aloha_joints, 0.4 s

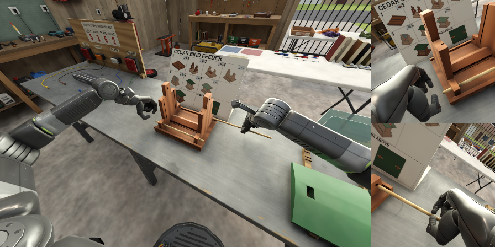R joints 78 35 -73 102 42 -83 80, 568 -111 41, 4 16 -99, 97 -23 0, 0, tips 18 36 106, 19 54 107, 7 45 63, -10 43 56, -22 42 51. L joints 62 68 -50 98 88 -60 15, 521 315 69, -8 -30 -95, -97 26 0, 8, tips 18 -30 106, 18 -63 108, 7 -43 74, -10 -40 66, -22 -39 59. Torso joints 231. Base. Head 16 40. Camera 124 24 481, 67 21 -71, 27 -96 -3
[1.086, 1.190, -0.874, 1.717, 1.539, -1.052, 0.257, 0.08, 0.018, -0.030, 0.106, 0.018, -0.063, 0.108, 0.007, -0.043, 0.074, -0.010, -0.040, 0.066, -0.022, -0.039, 0.059, 1.358, 0.608, -1.273, 1.788, 0.741, -1.445, 1.402, 0.00, 0.018, 0.036, 0.106, 0.019, 0.054, 0.107, 0.007, 0.045, 0.063, -0.010, 0.043, 0.056, -0.022, 0.042, 0.051, 0.231, 0.000, 0.000, 0.000, 0.273, 0.695]

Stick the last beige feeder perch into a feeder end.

[1.086, 1.190, -0.874, 1.718, 1.539, -1.052, 0.257, 0.09, 0.018, -0.030, 0.106, 0.017, -0.063, 0.108, 0.007, -0.043, 0.075, -0.010, -0.040, 0.066, -0.022, -0.039, 0.059, 1.360, 0.578, -1.275, 1.768, 0.732, -1.453, 1.410, 0.00, 0.018, 0.041, 0.103, 0.020, 0.049, 0.104, 0.007, 0.045, 0.063, -0.010, 0.043, 0.056, -0.021, 0.041, 0.051, 0.231, 0.000, 0.000, 0.000, 0.273, 0.695]
